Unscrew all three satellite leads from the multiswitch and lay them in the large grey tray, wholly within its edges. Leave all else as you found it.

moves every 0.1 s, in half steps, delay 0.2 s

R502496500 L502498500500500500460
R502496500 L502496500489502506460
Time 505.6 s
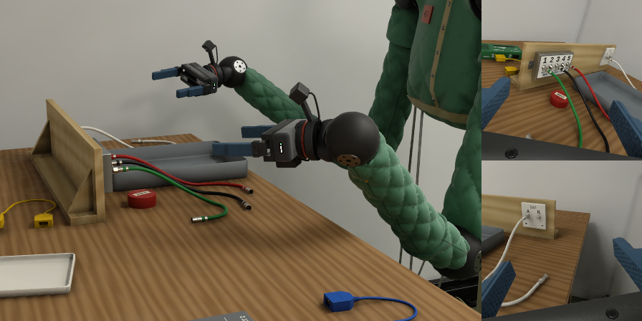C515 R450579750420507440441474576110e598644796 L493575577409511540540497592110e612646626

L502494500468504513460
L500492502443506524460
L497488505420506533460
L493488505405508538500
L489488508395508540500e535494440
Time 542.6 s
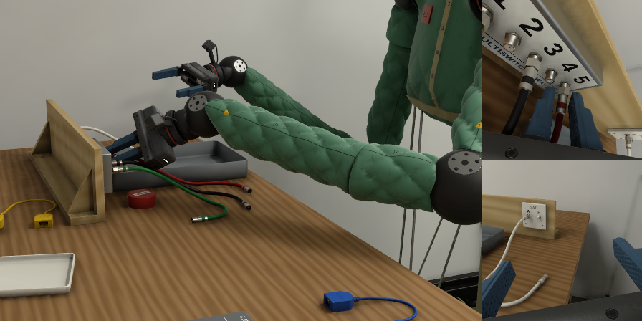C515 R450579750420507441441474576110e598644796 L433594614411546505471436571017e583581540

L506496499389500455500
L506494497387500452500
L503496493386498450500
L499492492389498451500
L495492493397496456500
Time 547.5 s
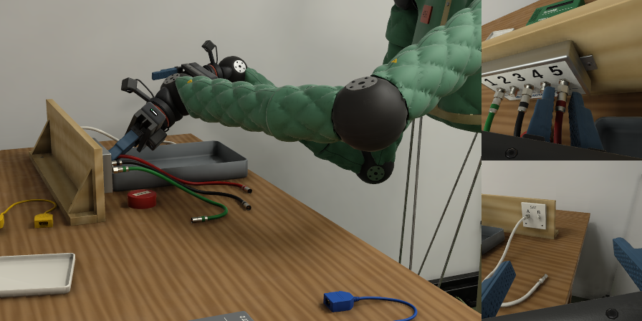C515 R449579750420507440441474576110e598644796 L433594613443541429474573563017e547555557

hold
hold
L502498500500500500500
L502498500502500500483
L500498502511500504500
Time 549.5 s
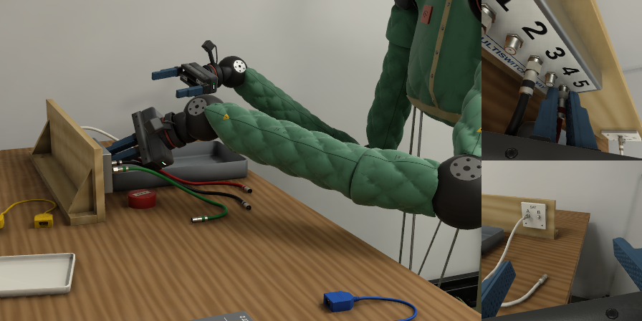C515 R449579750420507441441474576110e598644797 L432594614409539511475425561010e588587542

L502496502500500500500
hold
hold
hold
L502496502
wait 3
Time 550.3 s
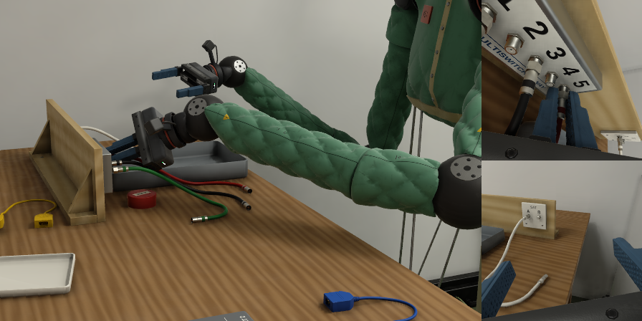C515 R450579750420507440441474576110e598644796 L432594614409539511475425561010e588587542

L502496502500500500510
L507498503496500499507
L509498505489500496500
L511500504469500487500
L509498503448500478500
L506498501422498468500
L506500499400498460500
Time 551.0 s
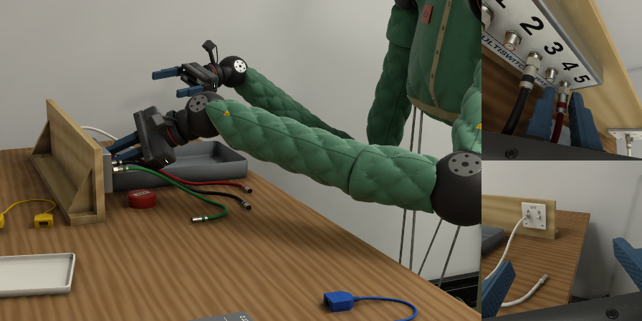C515 R450579750420507441441474576110e598644796 L433594615411546505471436571017e583581540

L506498497391500453500
L506496497391500453500
L503492495387498452500
L499492492391498453500
L495492493399496456500
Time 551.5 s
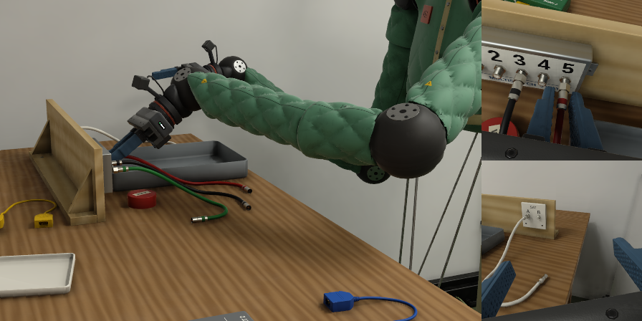C515 R449579750420507441441474576110e598644796 L434595614432556454464529589017e556562550

L493492493413496462500
L495494497445498477500
hold
hold
hold
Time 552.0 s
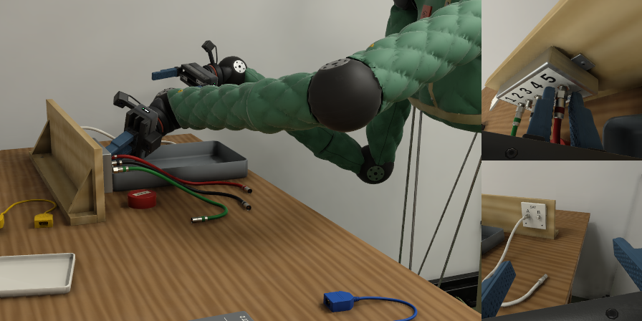C515 R449579750420507440441474576110e598644796 L433594612446529421481588545017e542551561

L502498500511500504483
L502498502524500510500
L502500502554500521500
L500502502581500533500
L500504502598500541500
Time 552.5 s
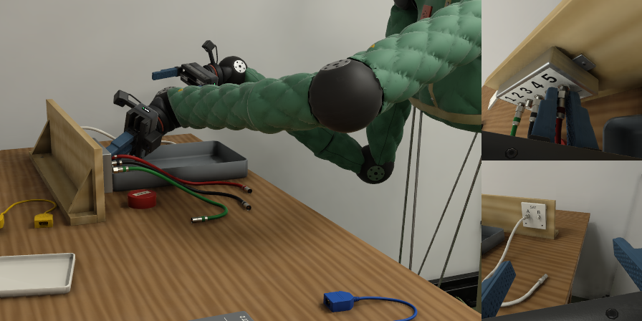C515 R450579750420507440441474576110e598644796 L433594612445536425477580555011e546555557

L501502504607500545500
L501502504609498545500
L499500506609496545500
L501498508609496545500
L501498508600498542500
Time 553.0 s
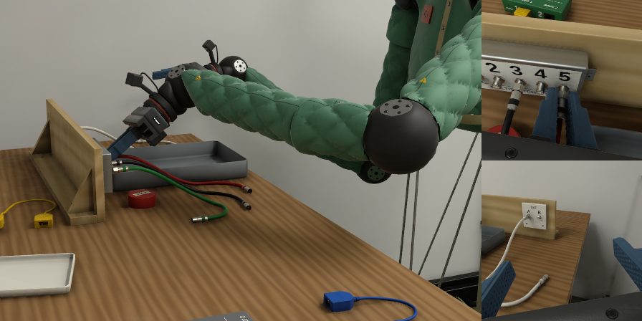C515 R450579749420507440441474576110e598644796 L432594613424560474463493593010e571572543

L505496507578498532500
L507496507556498521500
L507498507530498509500
hold
hold
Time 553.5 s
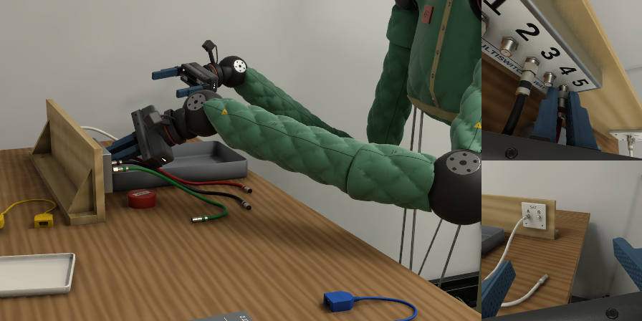C515 R449579750420507441441474576110e598644797 L432594614409540511475425562010e588587542

L502496502500500500500
hold
hold
hold
L502496502
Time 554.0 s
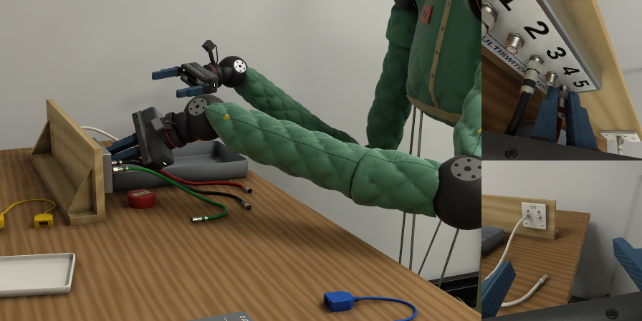C515 R450579750420507440441474576110e598644796 L432594614409539511475424560010e588587542

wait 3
L502496502500500500510
L507498503496500499507
L509498505489500496500
L511500504469500487500
L509498503448500478500
L506498501422500468500
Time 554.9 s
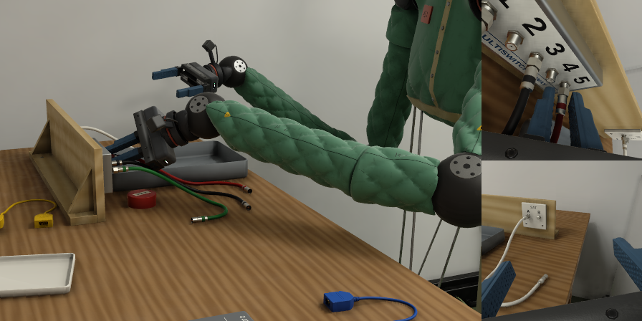C515 R450579750420507440441474576110e598644796 L433594615411544507472432568017e586584541

L506500501400500460500
L506498499389500453500
L506496497389498451500
L501494494389498451500
L499492492389498451500
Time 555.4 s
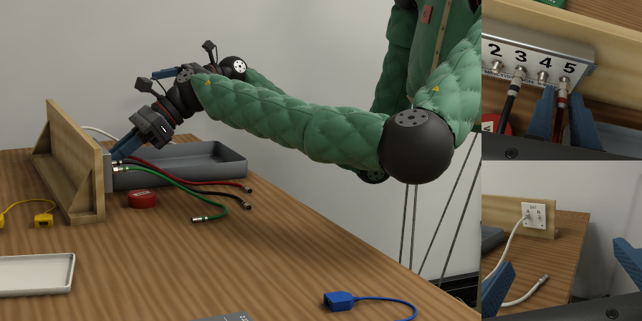C515 R449579750420507441441474576110e598644796 L434595614429558460463518591017e562566547

L495492493397498456500
L493492495415498461500
L495492497447498476500
hold
L504498497
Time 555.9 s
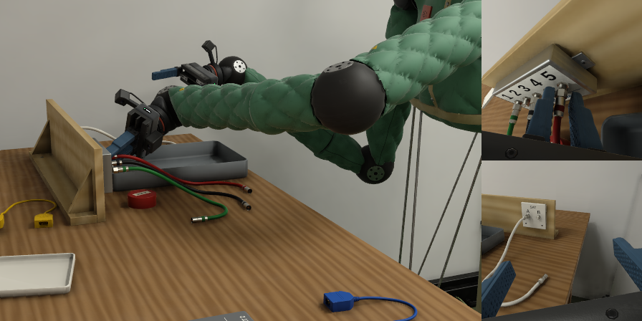C515 R449579750420507440441474576110e598644796 L433594612446530421481587546017e542551561

hold
L502498500502500502483
L502498500509500505500
L502500500524500510500
L502502502552500522500
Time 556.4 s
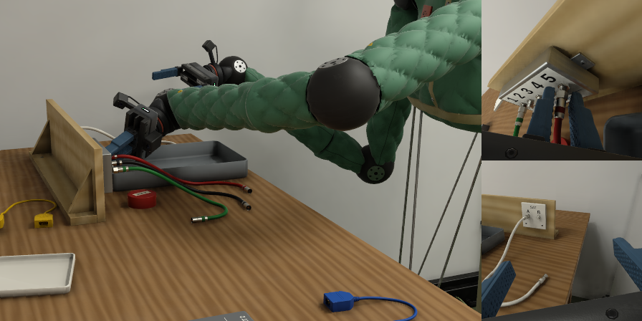C515 R450579750420507440441474576110e598644797 L433593612446531422480586547011e542552560

L500502502579500534500
L500504502598500541500
L501502504604500544500
L501502504609498547500
L499500506609496545500
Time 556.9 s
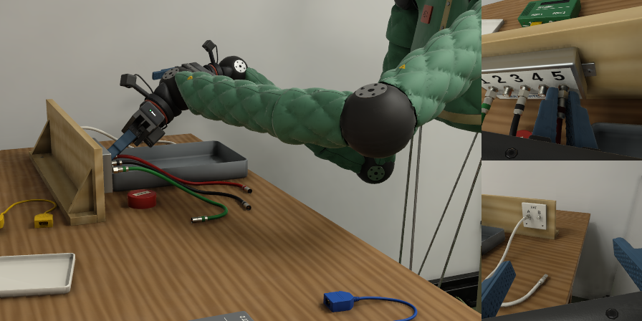C515 R450579750420507440441474576110e598644796 L433594613432558456464526590011e559564548

L501498506606496543500
L503496506600498540500
L505496505581498533500
L507496505554498521500
L507496507528498510500
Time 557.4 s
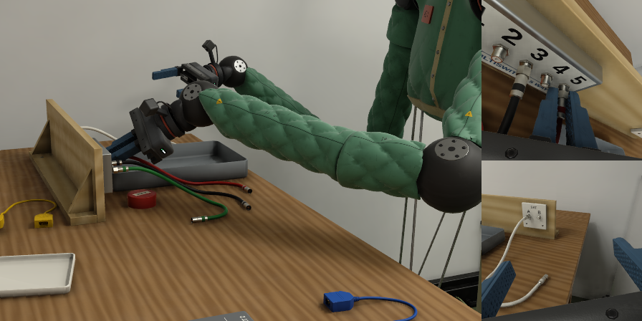C515 R450579750420507441441474576110e598644797 L432594614411544507472434570010e585583541

hold
hold
L502494502500500500500
hold
hold
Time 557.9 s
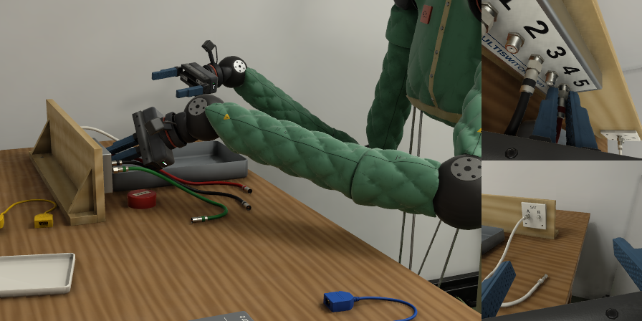C515 R450579750420507440441474576110e598644796 L432594614409539511475425561010e588587541

hold
L502496502
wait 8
L505498503496500499510
L509498505489500496507
L511498504469500487500
L511498502448500478500
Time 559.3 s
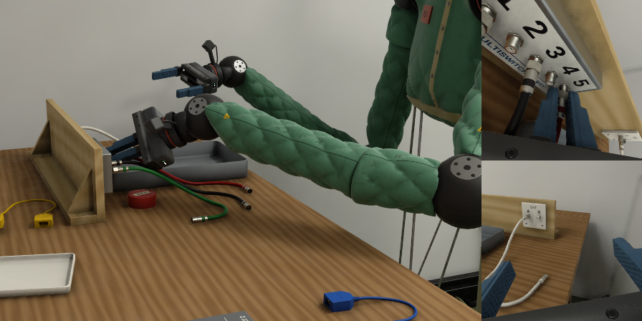C515 R450579750420507440441474576110e598644796 L433594615409541510474427563020e588586541

L506498501422500468500
L506500501402498459500
L506496497391498455500
L506496497389500453500
L501496494389500451500
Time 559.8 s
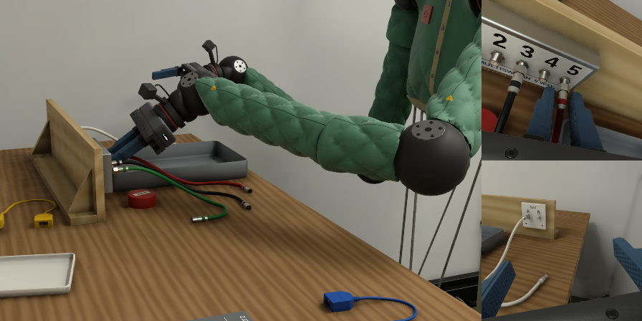C515 R450579750420507441441474576110e598644796 L434595614425559471462497592017e567569544

L499492494389498451500
L495492493399496456500
L493492493415496463500
L495492497448498478500
hold
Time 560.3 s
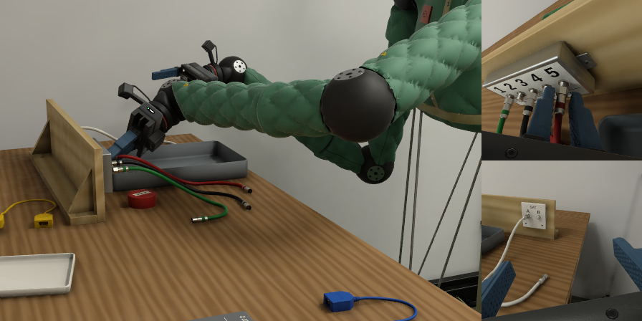C515 R449579750420507440441474576110e598644796 L433594612445534424478583552017e544553559

hold
L504498497511500504483
L502500500524500510500
L502502500552500522500
L500502502581500533500
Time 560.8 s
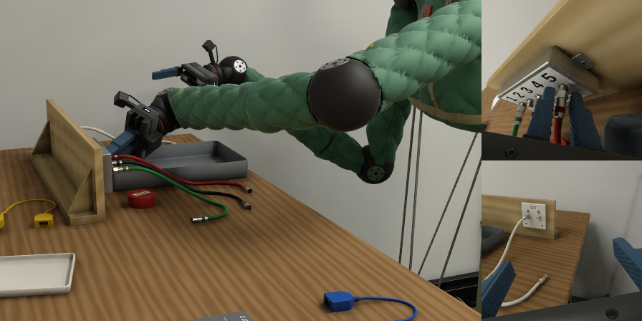C515 R450579750420507440441474576110e598644797 L433594612445533423478583552012e543553559

L500502502600500540500
L501502504606500543500
L499500504611498547500
L499498506609496547500
L501496506607496545500
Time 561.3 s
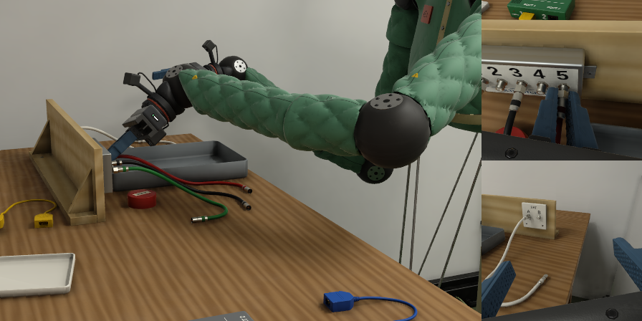C515 R450579749420507440441474576110e598644796 L433594613427561468463504593011e565568546

L503494508602498542500
L505494505581498533500
L507494505555496523500
L507496505528498512500
L507496505511500502500
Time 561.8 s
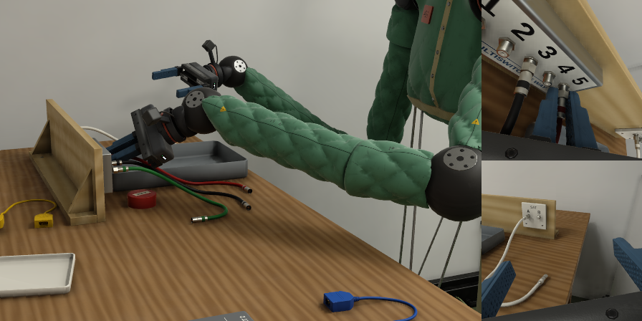C515 R449579750420507441441474576110e598644797 L432594614409541510474428564011e587586541

hold
hold
L502496502500500500500
hold
hold
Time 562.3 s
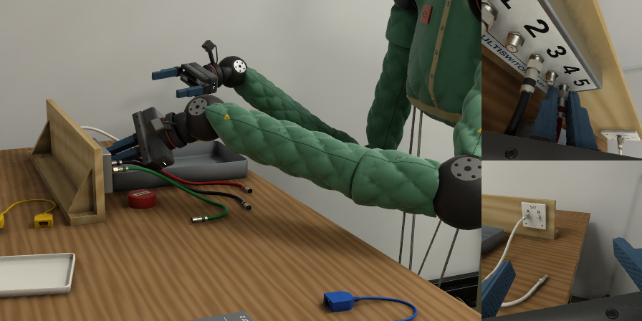C515 R450579750420507440441474576110e598644796 L432594614409539511475424560010e589587542

hold
L502496502
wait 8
L505496503496500499510
L509498503489500496507
L513498504469500487500
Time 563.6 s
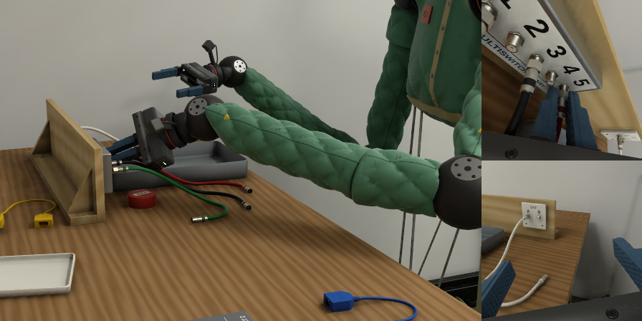C515 R450579750420507440441474576110e598644796 L432594614409540511475425561010e588587542

L512498502448500478500
L507498503422500468500
L504500501400498460500
L504496497391498455500
L505496495389500453500
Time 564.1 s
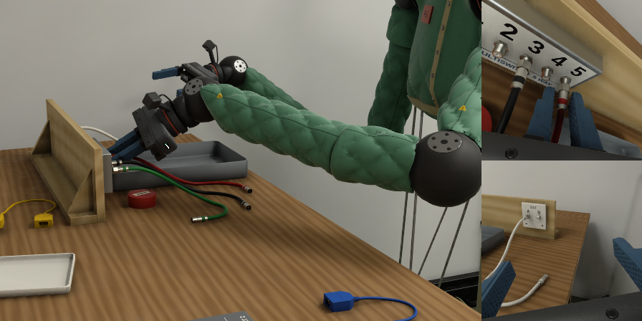C515 R450579750420507441441474576110e598644796 L434595615420557483463475590017e573573542

L503494493389498451500
L499492494389498451500
L495492495397498454500
L493492493413496462500
L495492495450496478500
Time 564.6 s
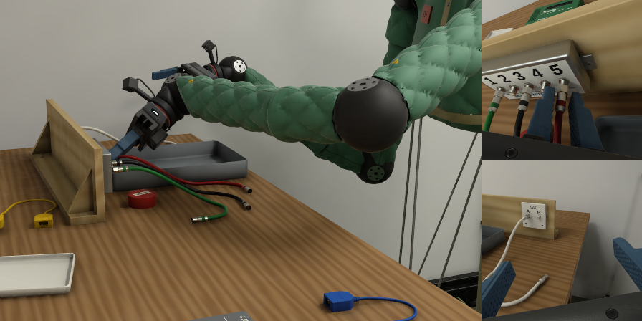C515 R449579750420507440441474576110e598644796 L434594613442541430474573564017e547555556

L500494498483498493500
L504498497498500498500
hold
L502498500502500500483
L502498502511500504500
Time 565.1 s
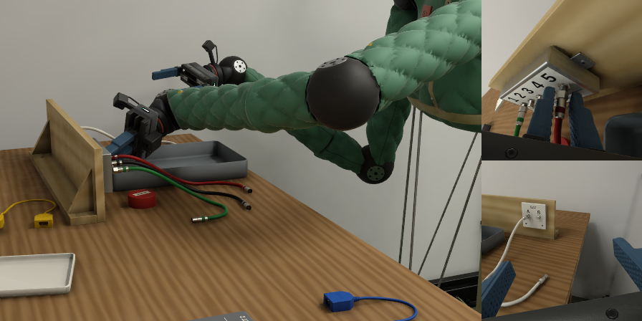C515 R450579750420507440441474576110e598644796 L433594612447529421481587545017e542551561

L502498502524500510500
L502502502552500522500
L500502502581500533500
L500502502598500541500
L501502504607500545500
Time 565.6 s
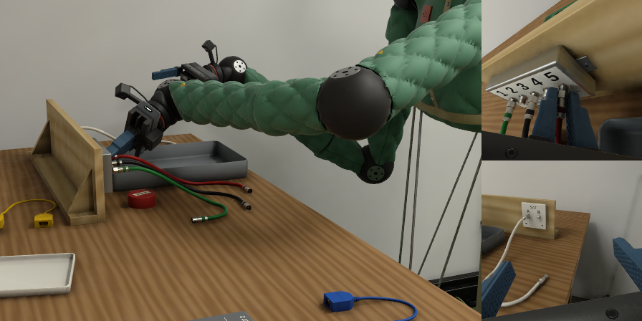C515 R450579750420507440441474576110e598644796 L433594613441547434471563572011e549557555

L501500504607498547500
L499498506609496547500
L501498506606496543500
L501496508600498542500
L505494507578498532500
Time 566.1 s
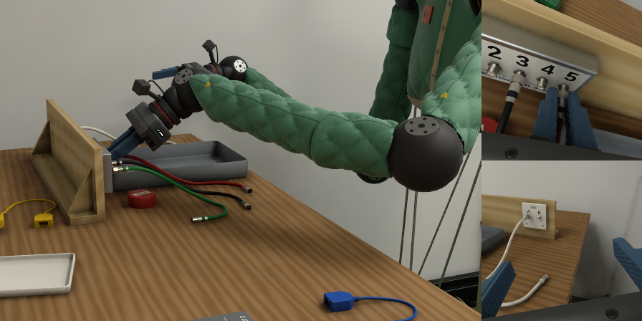C515 R450579749420507440441474576110e598644796 L432594614417556491465462586011e576576542

L507494505554498521500
L507496505528498510500
hold
hold
L507496505500500500500
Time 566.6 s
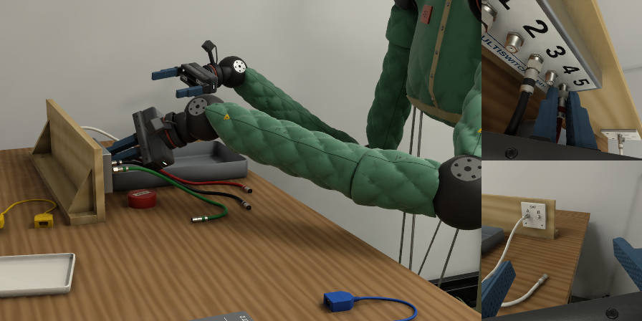C515 R449579750420507441441474576110e598644797 L432594614409540511475425561010e589587541

L502496502
hold
hold
hold
L502496502
